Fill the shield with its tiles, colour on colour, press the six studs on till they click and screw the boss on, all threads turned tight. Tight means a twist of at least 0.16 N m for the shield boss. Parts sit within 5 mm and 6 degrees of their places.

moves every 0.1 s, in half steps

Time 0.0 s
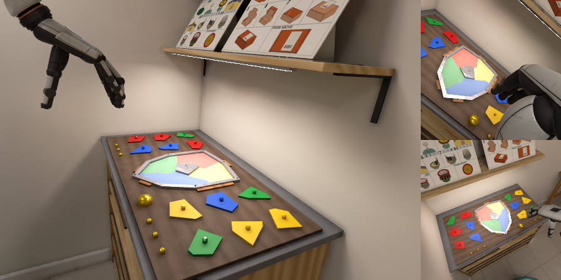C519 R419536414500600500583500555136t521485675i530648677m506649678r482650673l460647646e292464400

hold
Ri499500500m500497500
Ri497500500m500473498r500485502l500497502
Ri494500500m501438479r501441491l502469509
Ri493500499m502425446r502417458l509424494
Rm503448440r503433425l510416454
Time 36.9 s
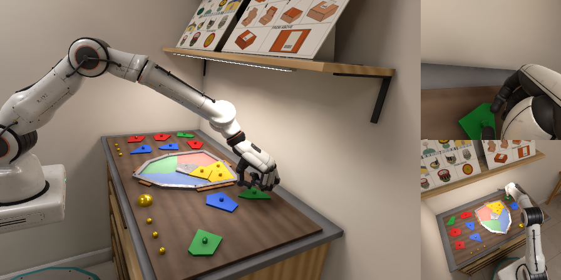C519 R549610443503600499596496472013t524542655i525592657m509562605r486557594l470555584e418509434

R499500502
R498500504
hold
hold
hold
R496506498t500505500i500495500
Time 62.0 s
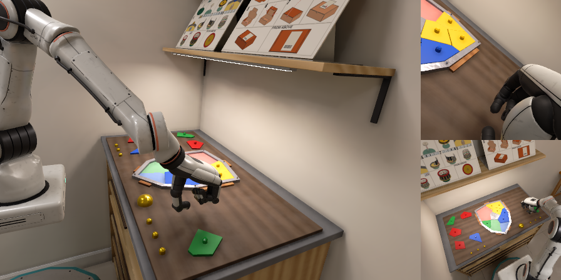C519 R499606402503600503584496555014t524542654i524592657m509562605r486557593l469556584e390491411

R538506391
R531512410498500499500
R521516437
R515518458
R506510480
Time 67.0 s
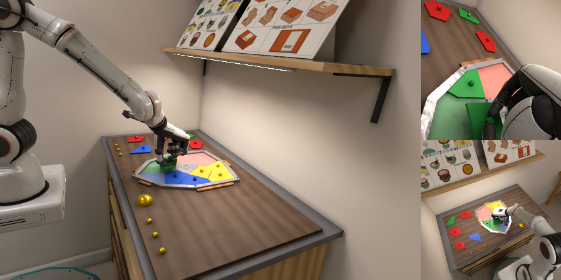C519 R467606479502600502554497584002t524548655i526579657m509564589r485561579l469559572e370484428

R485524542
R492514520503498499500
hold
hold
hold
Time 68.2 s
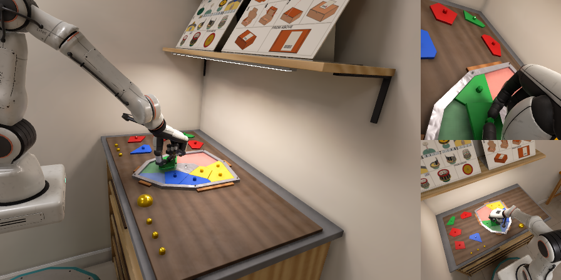C519 R466609483502600503553496585002t524548655i526579657m509564589r485561579l469559572e372484429

R501508498500506500500
R498512499500504500500
R500512500
R506510501
R510508503
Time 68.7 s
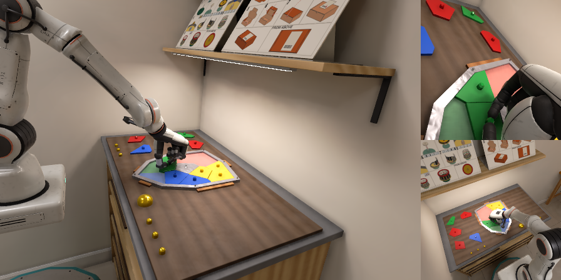C519 R467613483502600503555496583002t524548655i526579657m509564589r485561579l469559572e374485430

R508506502
R502506501
hold
hold
R500502500t501504499i501497499
R501498498t500501500i500499500
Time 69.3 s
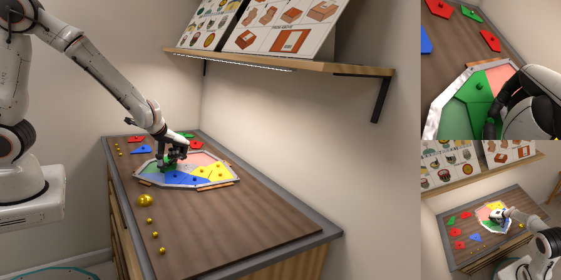C519 R468613483502600503555496583002t524548654i526578656m509564589r485561579l469559572e375485430

Rt500499500i500501500
R498496499t500499500i500501500
R498486499t500498500i500502500
R497474501t500498500i500502500
R490468511500496500500t500495500i499507500m500499503r500499502l500499502
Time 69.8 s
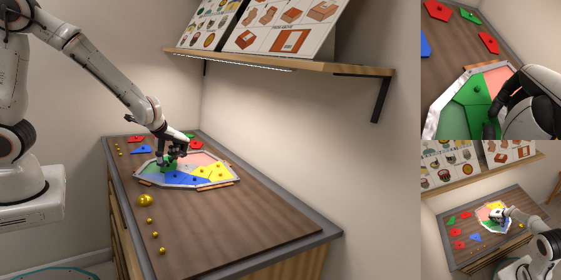C519 R467610484502600503555496584006t524545655i526582657m509564589r485561579l469559572e373485430

R479468527500490500500t500494500i498510500m500499508
R467480546500484500500t500497500m500497510r500497508l501497507
R455490565500478500500m500499510r500498505l501499504
R442498582500472500500m500500508r501496506l501498507
R433498596502468501500r501498505l501499506
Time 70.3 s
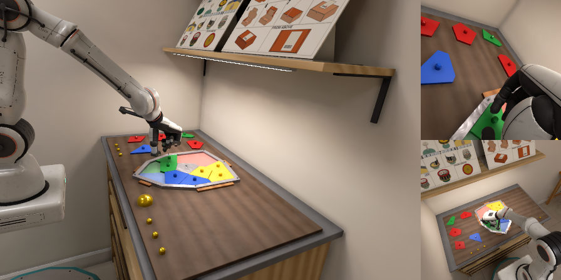C519 R456606500502600503537497593014t524541655i524591657m509561603r486556588l469556581e370484431

R427500602502466501500m500501503
R430498601502466501500r500500503
R429498598502466501500r499501502l501500501
R429498598504466502500r499501502
R428500600504464502500
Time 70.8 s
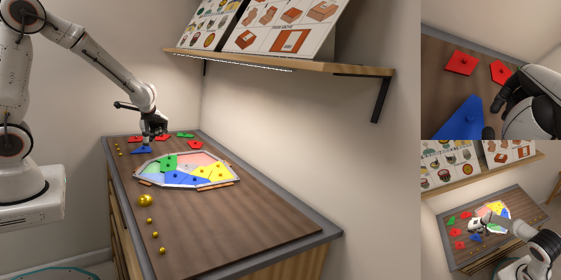C519 R436606528501600503505497600014t524541655i524591657m509562605r486557593l470556584e372485438

R430500601504466502500
R431498599504466502500
R429498598504466502500
R437504587504470502500
R448512574504476502500
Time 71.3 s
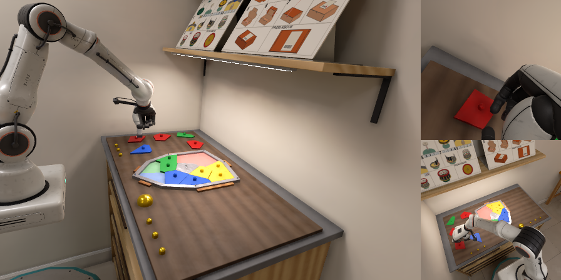C519 R418607554500600502475498597014t524541655i524591657m509562605r486557593l470556584e377489451

R464516553503482504500
R475518535504488502500
R488510514504494502500
R496502503
hold
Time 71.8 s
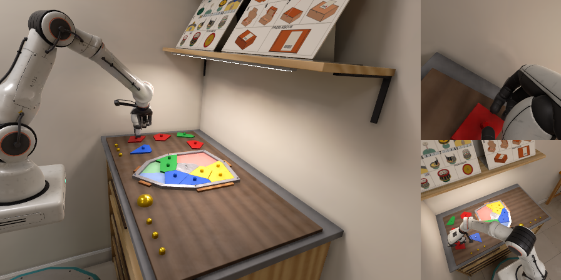C519 R414610561499600503468497595014t524541655i524591657m509562605r486557593l470556584e379492458

hold
R499498497
hold
hold
R500496496
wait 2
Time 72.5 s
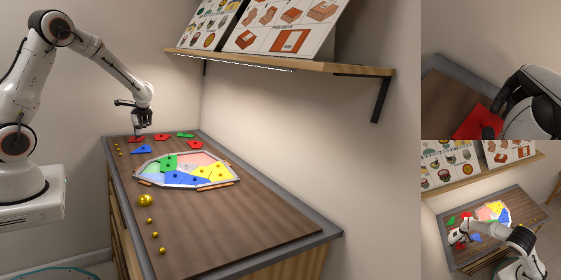C519 R414610560498600504468496595014t524541655i524591657m509562605r486557593l470556584e379492457

hold
R499510497t501505500i501495500
R500520496
R500522496t500504500i500495500
R499518497t500502500i501495500
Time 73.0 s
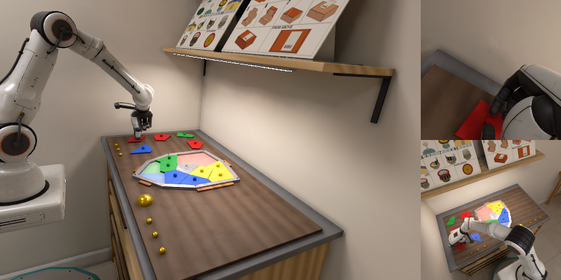C519 R414614560498600503468496595007t525546655i525587657m509562605r486557593l470556584e380493459

R499510497t500502500i501495500
R499506497501500498500t500503500i501495500
R499504497t500498500i500495500
Ri500496500
Rt500499500i499500500
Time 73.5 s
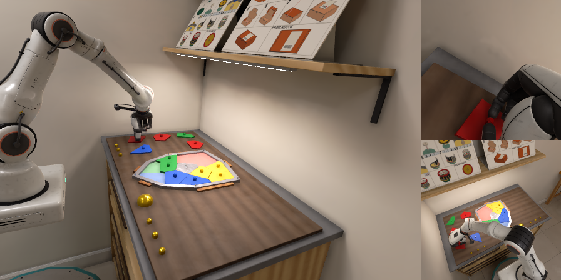C519 R414614561499600504468496595003t525546654i526579656m509562605r486557593l470556584e380493459

Rt500503500i500500499m500500499r500500499l500500499
R498502495t500506499i500498499m500499495r500500496l500500496
Rl501500496
R499500497i501497499m500500495r500500496l501501496
R499490497i501496499m500500495r500501496l501501496
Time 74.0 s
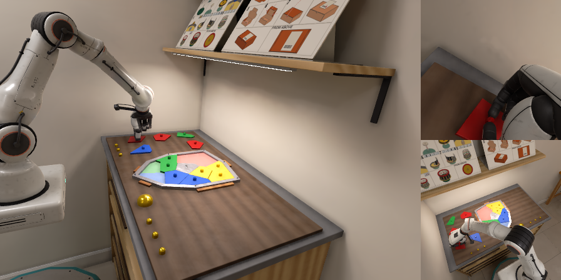C519 R414615560499600504468496595001t524549654i526580656m509562600r486556589l470556580e380493459

R500478496500502500500r500501496
R514462491500506500500m500500496r500501496l500501497
R530456482500512500500t501505499m500500496r500501496l500501497
R553456471500522500500
R570466460500530500500i500496498m500501496r500501497l500501497
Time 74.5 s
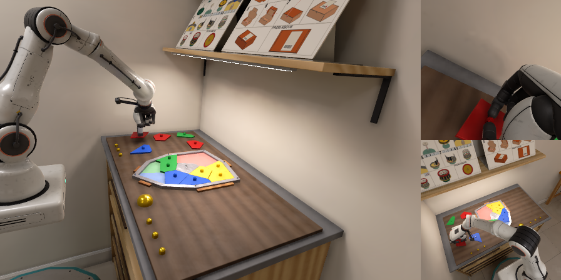C519 R420606557499600504478496597000t524549655i526580656m509562593r486558583l469558575e378490454

R590482452500536500500
R604494448500542500500m500501497r499502498l500501498
R613498443500546500500
R609498442499546497500
R610498440499546497500m500501500r500502499
